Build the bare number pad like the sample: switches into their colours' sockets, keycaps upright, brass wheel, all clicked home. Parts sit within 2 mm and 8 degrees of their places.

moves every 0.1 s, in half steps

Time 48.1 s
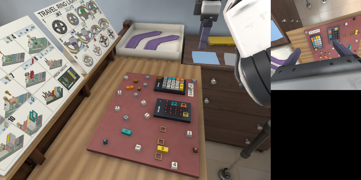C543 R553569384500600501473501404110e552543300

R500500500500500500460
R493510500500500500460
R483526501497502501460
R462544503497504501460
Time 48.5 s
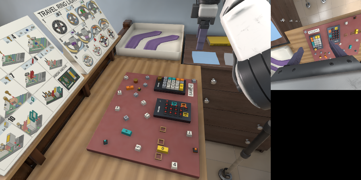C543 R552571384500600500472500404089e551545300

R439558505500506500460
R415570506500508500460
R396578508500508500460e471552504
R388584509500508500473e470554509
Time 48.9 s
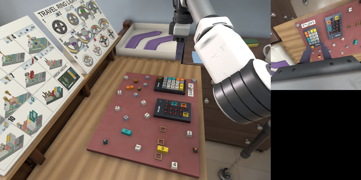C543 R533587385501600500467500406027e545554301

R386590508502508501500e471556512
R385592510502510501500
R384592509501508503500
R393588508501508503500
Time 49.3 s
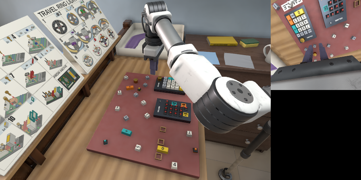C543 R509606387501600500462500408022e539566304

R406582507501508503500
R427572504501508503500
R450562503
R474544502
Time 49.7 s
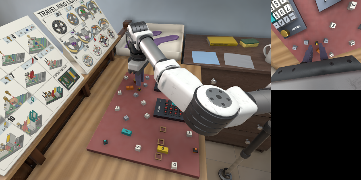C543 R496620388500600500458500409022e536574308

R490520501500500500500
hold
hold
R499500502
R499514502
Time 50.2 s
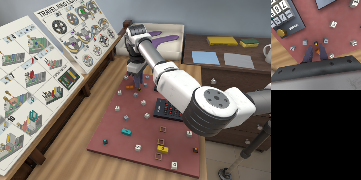C543 R496622388500600500457500409022e535576309

R498528499
R498534499
R498530499
R500520500
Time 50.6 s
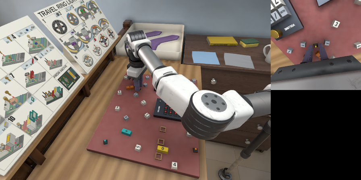C543 R495628388500600500458500409022e535579308

hold
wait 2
R500498500500500500478
hold
hold
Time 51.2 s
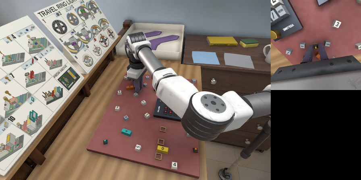C543 R495629388500600500458500409019e535579308

hold
hold
hold
R506492494500498500500
R517476485500496500500
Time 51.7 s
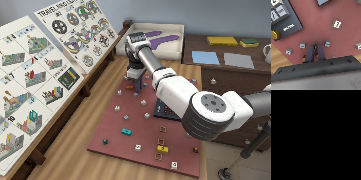C543 R495628388500600500458500409013e535579308

R538466465500494500500
R562466443500492500500
R583472423500490500500
R596478410501490498500
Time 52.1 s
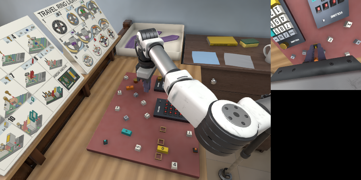C543 R505622380499600500462500407013e541575295

R602484405499490497500
R605490404499490497500
R600496408499488497500
R594502414499488497500
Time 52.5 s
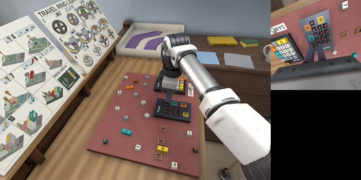C543 R525619360499600500469500405013e557575274

R577508431499490497500
R554512452
R529518474499496497500
R512522489
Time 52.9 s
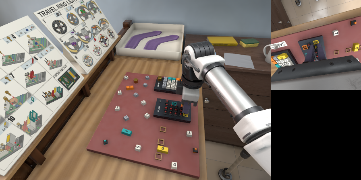C543 R539621347500600500475500403013e569578264

R502520497
hold
hold
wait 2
R500502500
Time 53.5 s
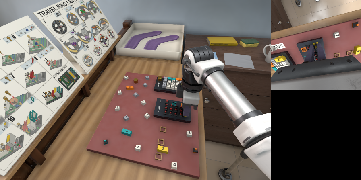C543 R540624347500600500475500403013e569579263

R500508500
R500512500
R500510500
R500506500
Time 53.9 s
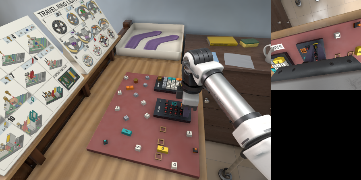C543 R539625347500600500475500403013e569580263

hold
hold
R500502500
R498500499
hold
R499502502
R499504502
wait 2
R500502500500502500500
R499500502
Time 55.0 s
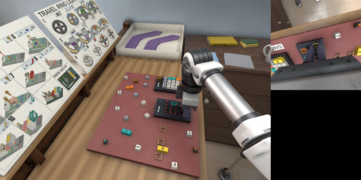C543 R539625347501600500475500403013e569580263

hold
R499502502
R499504502
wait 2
R499502502502500501510
R499500502502500501507
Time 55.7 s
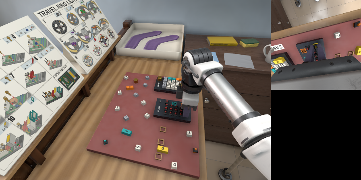C543 R539625347501600500475500403013e569580264

hold
hold
R500500500
R500498500500500500500
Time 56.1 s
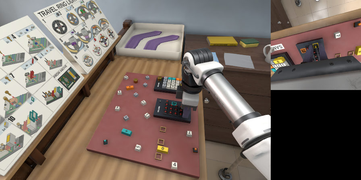C543 R539625347500600500475500403020e569580263

R498488499
R498478496
R499482487e517474492
R498492477e531466487
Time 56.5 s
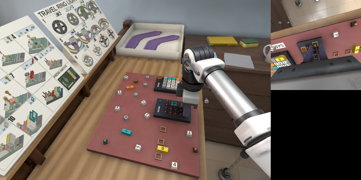C543 R539622346500600500475500403020e570578263

R498502482e527470489
R498508492e511494495
R498522499e501506498
R500530500e499514497
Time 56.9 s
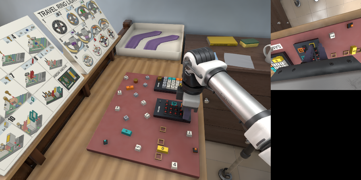C543 R539623344500600500475500403019e574575261

R503530499e498516499
Re498514499
hold
hold
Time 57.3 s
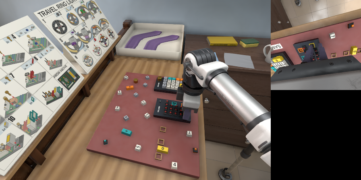C543 R539623344500600502475501403019e574575261

R503506499496500499503
R502486494
R502478468497498498500
R504476436498494499500
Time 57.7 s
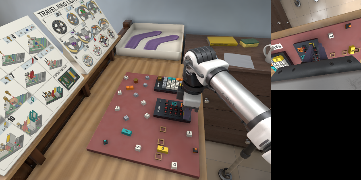C543 R539622343500600500475500403020e576574260

R504490397500490500500
R505504374500488500500e625498453
R506516384500488500500e622492461
R505522410499492502500
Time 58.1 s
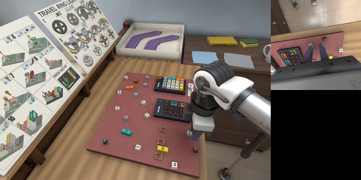C543 R540621319500600501483501401022e598575251

R502518451500496500500
R501508481498498499500
hold
hold
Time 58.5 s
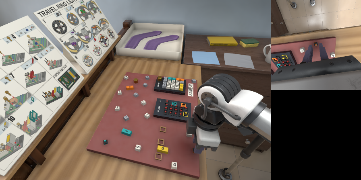C543 R540623312500600500485500401022e604577250

R500508500500498500500
R500516500
R500524500
R500526500
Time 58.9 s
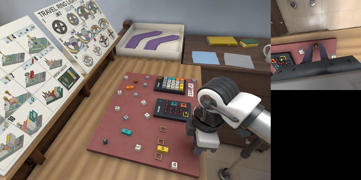C543 R540626312500600500486500401022e604578250

R500520500
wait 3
R500500500500500500477
hold
hold
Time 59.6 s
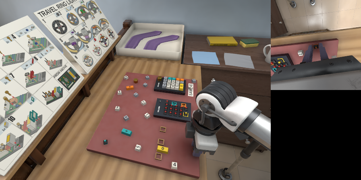C543 R540629312500600500486500401022e604579249

hold
hold
hold
R500490507500488500500
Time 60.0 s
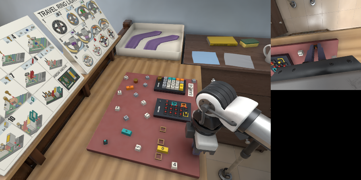C543 R540629312500600500486500401013e604579249

R501472524500468500500
R499460555500444500500
R499462588499420502500
R498470614499404502500e417414545
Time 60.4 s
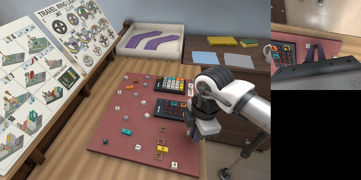C543 R540622323500600500522500402013e596570253

R499480627500396500500e408406562
R501488628502396501500
R501496621502398501500e413432577
R501504604502410501500e413480562
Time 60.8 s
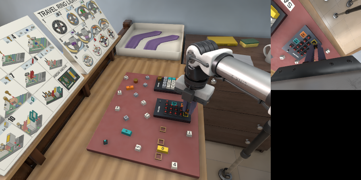C543 R540619348500600499581500441013e578553267

R499512577502426501500e420526540
R499518545502450501500e441548521
R499522519502476501500e467544507
R499520504e484532499
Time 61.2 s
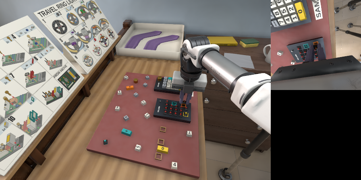C543 R540622359500600500597500475013e565559273

R500512500e494516498
R500504500500500500500
hold
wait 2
R502502501
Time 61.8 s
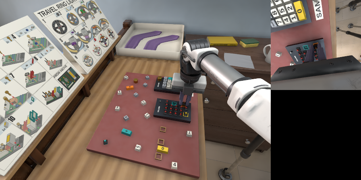C543 R540624359500600500597500476013e564561273

R502506501
R502508501
R500508500
R500506500
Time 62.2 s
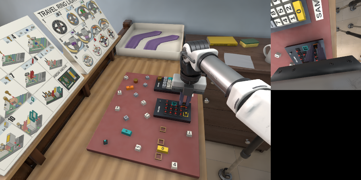C543 R541625359500600500597500476013e564561273

R500506500
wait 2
R500500500500500500510
R500500500500500500507
hold
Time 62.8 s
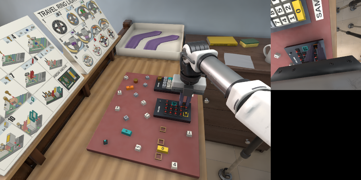C543 R541625359500600500597500476013e564562273

hold
hold
hold
R500498500
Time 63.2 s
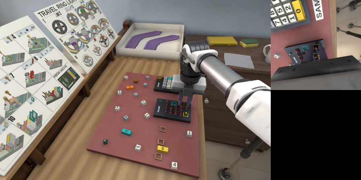C543 R541625359500600500597500476020e564562273

R498488499
R496476499
R486480503
R478490504
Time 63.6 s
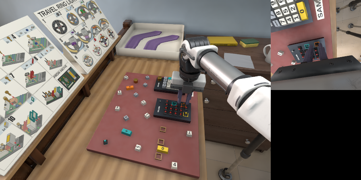C543 R539622360500600500597500476020e564560273

R482502505
R493510503
R500522500
R501530498
